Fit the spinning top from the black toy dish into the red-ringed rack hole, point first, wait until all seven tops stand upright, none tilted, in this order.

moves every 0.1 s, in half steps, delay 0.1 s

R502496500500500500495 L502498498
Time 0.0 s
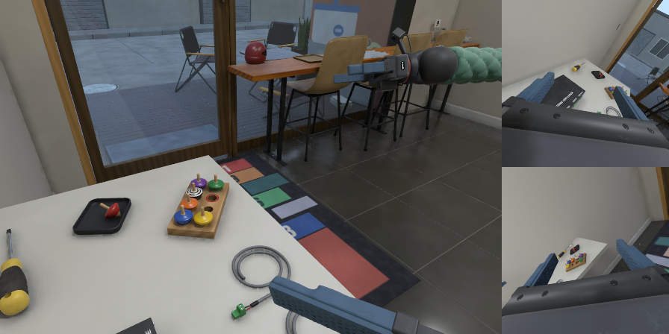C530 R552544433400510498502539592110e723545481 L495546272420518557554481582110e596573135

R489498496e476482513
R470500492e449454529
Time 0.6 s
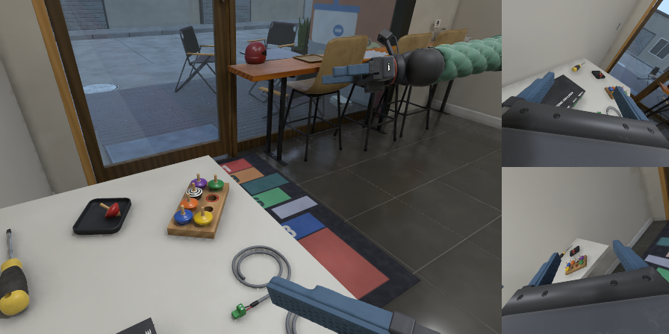C530 R544545431401510498502540592098e713535487 L495547272420518557554481582110e596573135

R481498496e468514505 L504496497
R481498496e471536498
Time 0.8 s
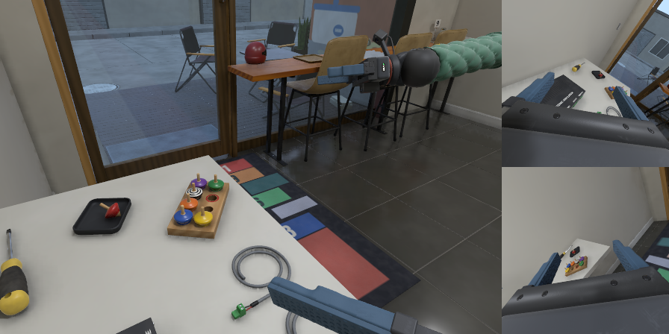C530 R541545431401510498502540592098e709533488 L495547272420518557554481582110e596573135

R478498494e473548495
R476498493500500500491e468554492
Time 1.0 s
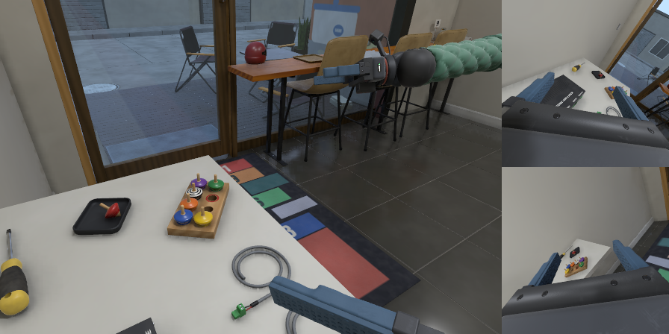C530 R538545430401510498502540592098e706535488 L495546272420518557554481582110e596573135

R465500491e457572488
R451502488e441594482
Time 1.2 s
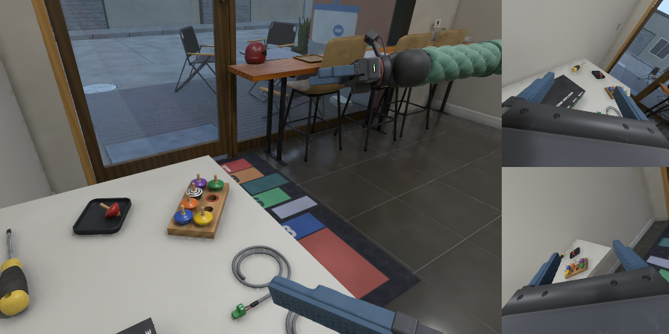C530 R535545430401510498502540592098e703541488 L495546272420518557554481582110e596573135

R441502483e427604474
R437502480502500498492e419590474
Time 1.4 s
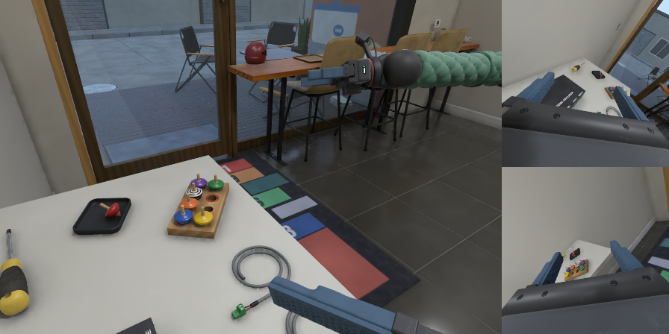C530 R529546428401510498502540592089e698550486 L495546272420518557554481582110e596573135

R434506475504498489500e407570476
R431506473505498483492e401556477
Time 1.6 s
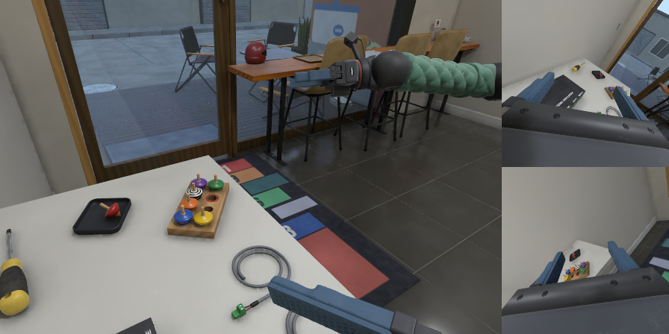C530 R521547426401512498503539592081e690560483 L495546272420518557554481582110e596573135

R425508471505496476500e388556470
R413512465506496470492e364568455
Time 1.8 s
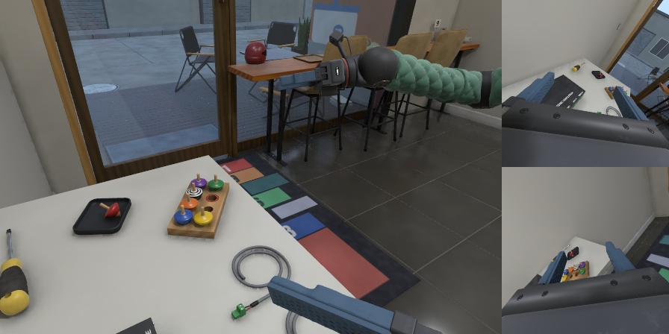C530 R514548423402519497504537593073e680565481 L495546272420518557554481582110e596573135

R406514458507494466500e349566443
R409516455509494465500e351534449
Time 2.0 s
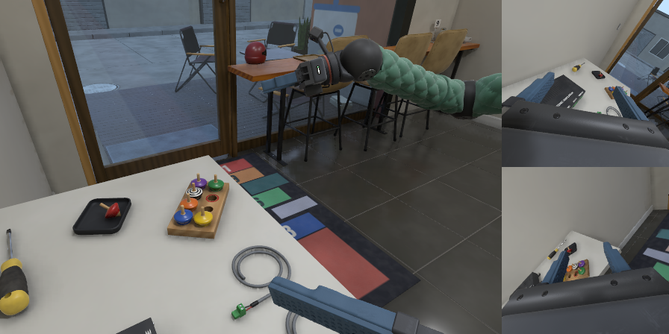C530 R504549419405530496507534594065e666572477 L495546271420518556554481582110e597573135

R413514455509494465492e355500460
R417514454509494463500e359482462
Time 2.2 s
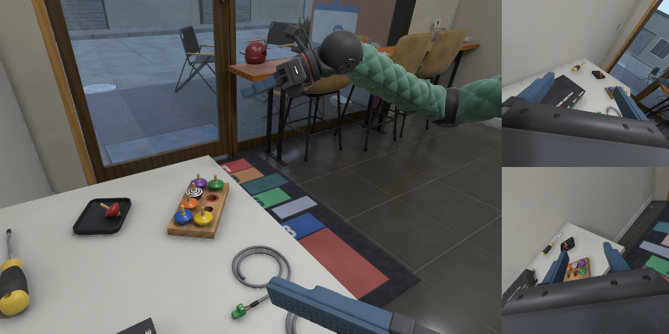C530 R494551415410542495509530595057e651576471 L495547272420518557554481582110e596573135

R419514453508494462493e360476455
R423514453509494463500e365472448
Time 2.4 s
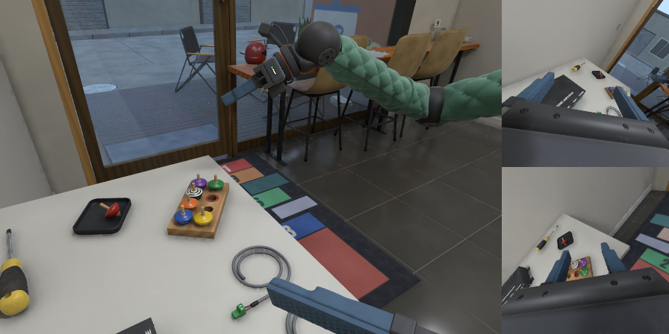C530 R484553410417555494510526596050e636575468 L495546271420518556553481582110e597573134

R427516454509494463492e372470445
R427514454509496463500e373464438
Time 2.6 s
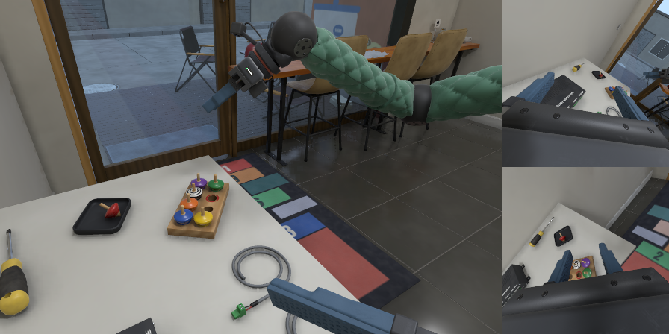C530 R476556405425566494511521597042e622571463 L495547271420518557554481582110e597573134

R428514449509496463493e375462430
R430516449509494463500e382460424
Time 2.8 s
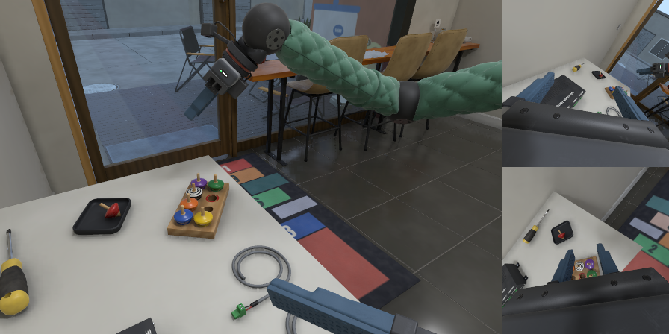C530 R467558399435576495512516598035e609567457 L495547271420518556554481582110e597573134

R429518445509494463492 L504496501
R431520445509494465500
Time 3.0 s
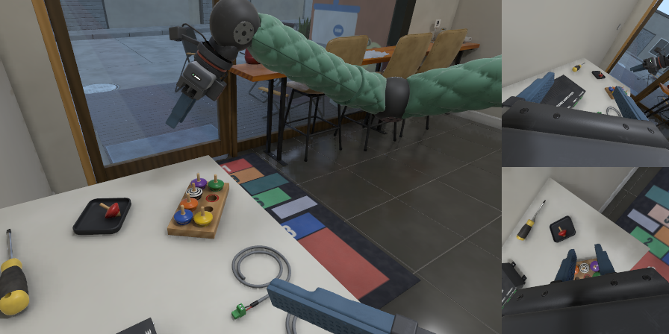C530 R459560394446584496511511599027e597563449 L495547271420518557554481582110e597573134

R433522444509494465500
R431524443509496465500
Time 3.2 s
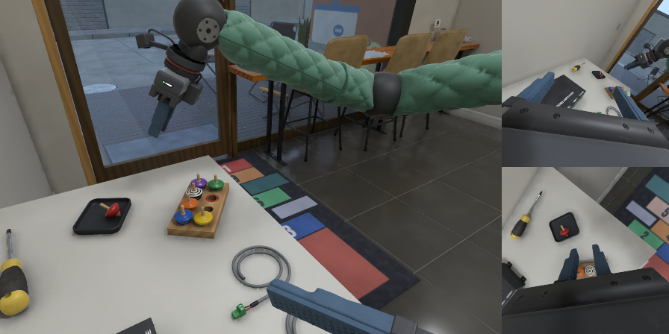C530 R451563387458591498510507599027e585558441 L495547271420518557554481582110e597573134

R438526445508496468500
R444528448506496472500
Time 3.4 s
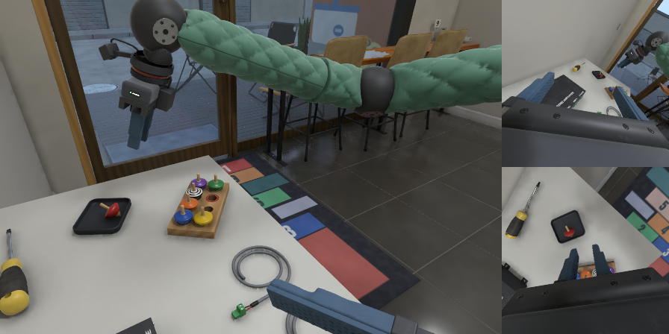C530 R444566381470595501509502600027e574552430 L495547271420518557554481582110e597573134

R457530458506496478500
R466534466505498483500
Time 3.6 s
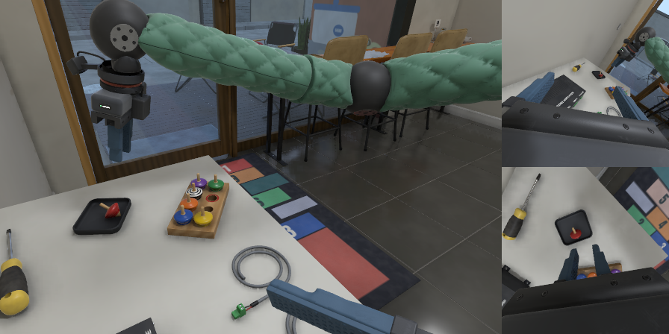C530 R438569375480598502507499600027e566547420 L495547271420518557554481582110e597573134

R475534479503498485500
R485530487504498489500
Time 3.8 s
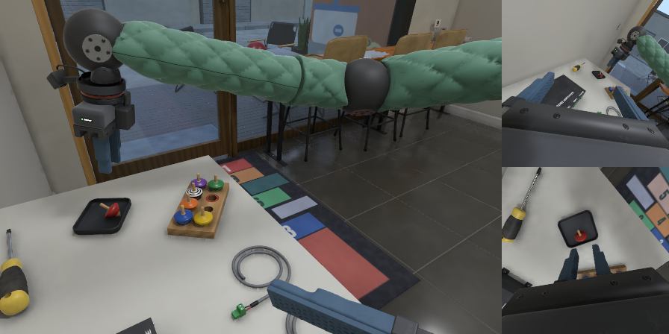C530 R434573372487599503506497600027e561544411 L495547271420518557554481582110e597573134

R493522495503500493500
R500512498502500498500
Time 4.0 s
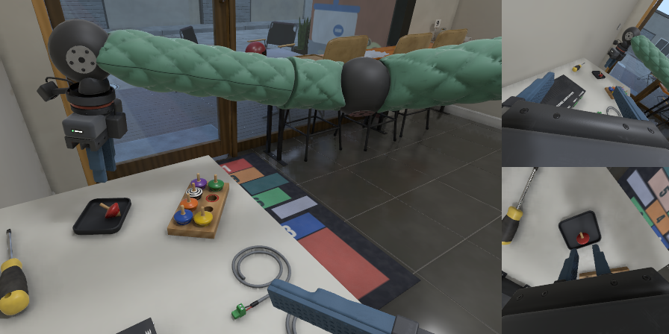C530 R433577371491599505505496600027e558542406 L495547271420518557554481582110e597573134

R503504504
hold
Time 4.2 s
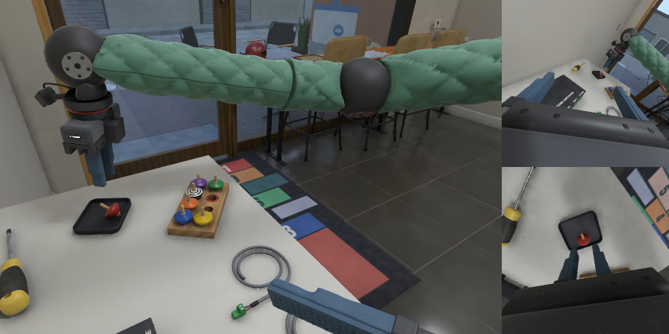C530 R432578371492600505505495600027e558542404 L495547271420518557554481582110e597573134

R502498502
hold
hold
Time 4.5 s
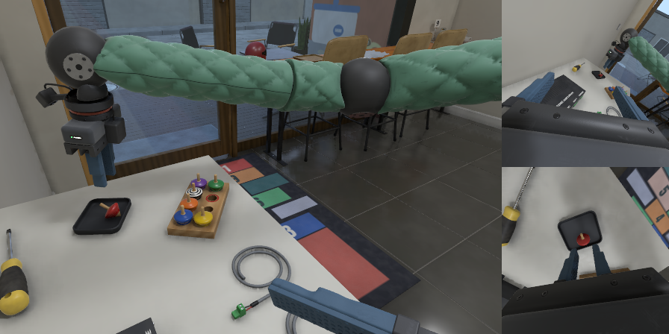C530 R432578371491600505505495600027e558542404 L495546271420518557554481582110e597573134

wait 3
R504494501
R507492503
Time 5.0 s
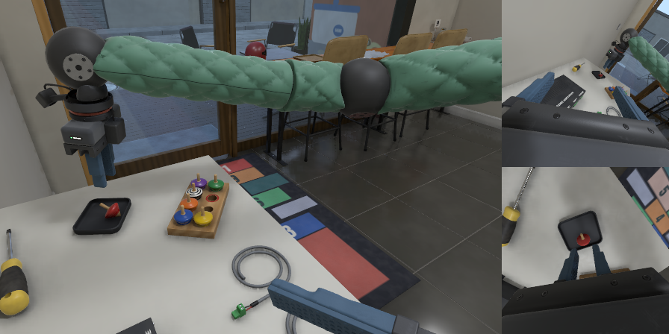C530 R432578371491599505505495600027e558543404 L495547271420518557554481582110e597573134

hold
R505496503
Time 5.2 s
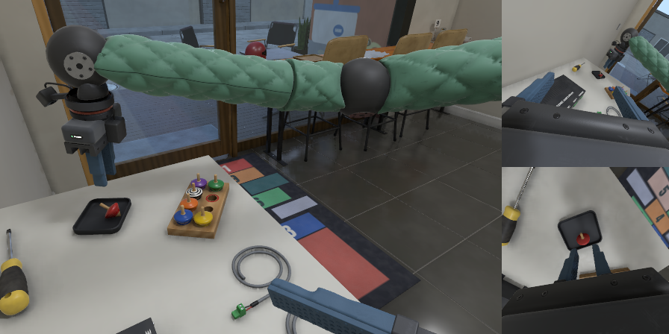C530 R433578371491599505505495600027e558543405 L495547271420518557554481582110e597573134

hold
hold
R494510499
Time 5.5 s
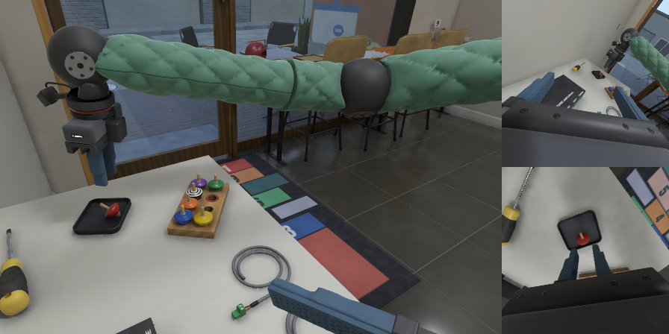C530 R433578371491599505505495600027e558543405 L495547271420518557554481582110e597573134

R485522497
R485530495
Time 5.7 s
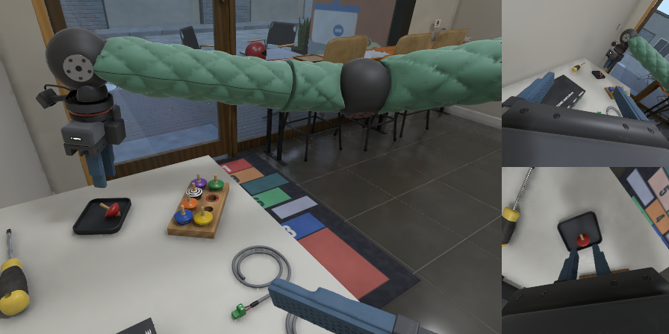C530 R431579371492600505505495600027e558543404 L495546271420518557554481582110e597573134

R489530496
R494530499
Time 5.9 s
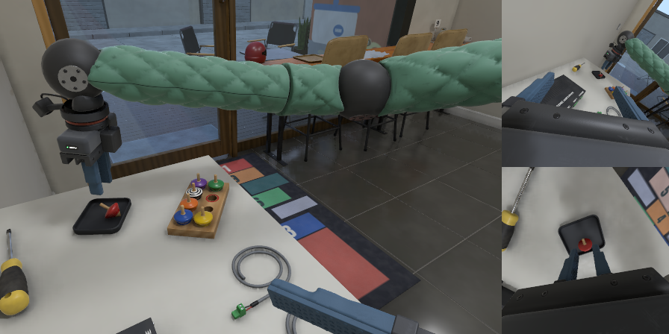C530 R429583370492600505505495600027e557543401 L495547271420518557554481582110e597573134

R496526501
R498524502
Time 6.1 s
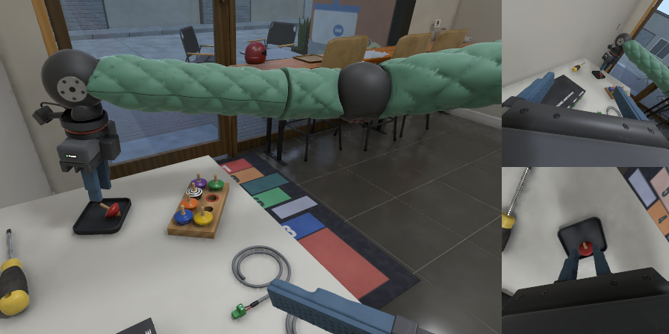C530 R428586370492600505505495600027e556543400 L495547271420518557554481582110e596573134

R500522502
R502520500
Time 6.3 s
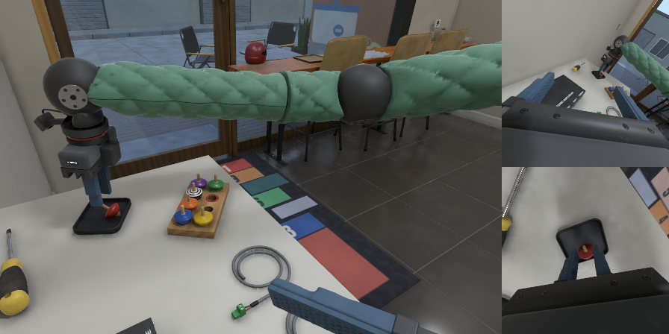C530 R428589370492600505505495600027e556544399 L495547271420518557554481582110e596573134

R502516500
R502510502
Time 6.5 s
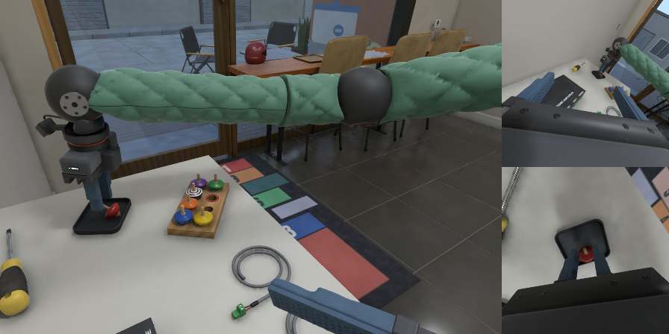C530 R428592370491600505505495600027e556545398 L495547271420518557554481582110e597573134

R503508504
hold
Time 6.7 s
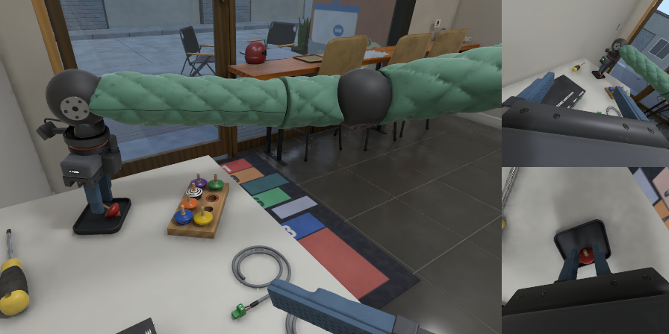C530 R428593370491600505505495600027e556546398 L495547271420518557554481582110e597573134

hold
R504496499500500500473
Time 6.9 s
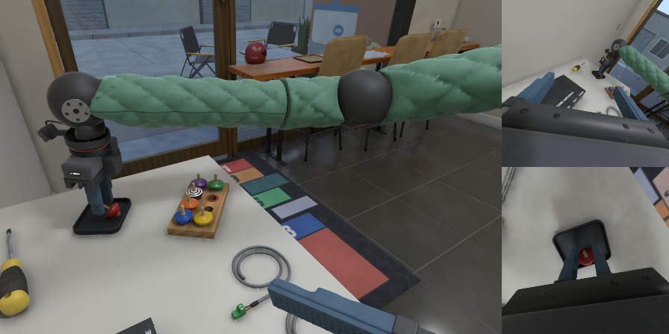C530 R428594370491600505505495600027e556546398 L495547271420518557554481582110e597573134

hold
hold
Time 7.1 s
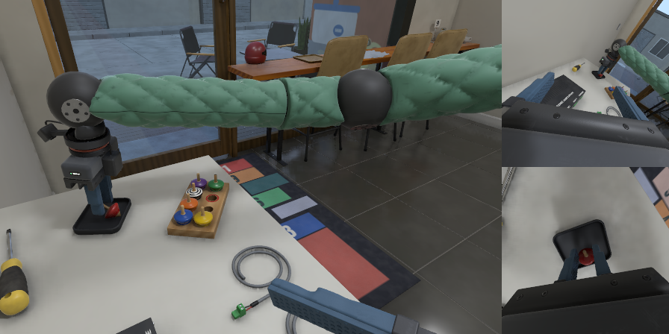C530 R428594370492600505505495600024e556546398 L495547271420518557554481582110e597573134

R502496502
hold
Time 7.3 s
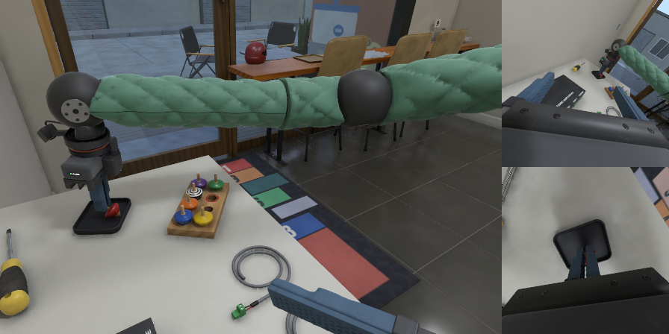C530 R428594370492600505505495600005e556546397 L495547271420518557554481582110e597573134

hold
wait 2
R506478501
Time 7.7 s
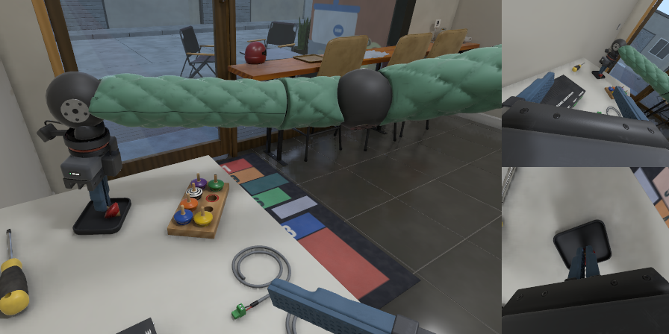C530 R428594370492600505505495600005e556546397 L495547271420518557554481582110e597573134

R511458502500502502500
R521442504502506512500
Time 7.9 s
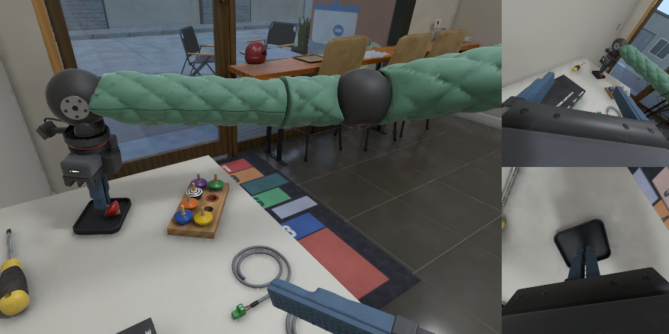C530 R428591370491599505506495600005e556546398 L495547271420518557554481582110e597573134

R533440503505510524500
R548446504506514529500
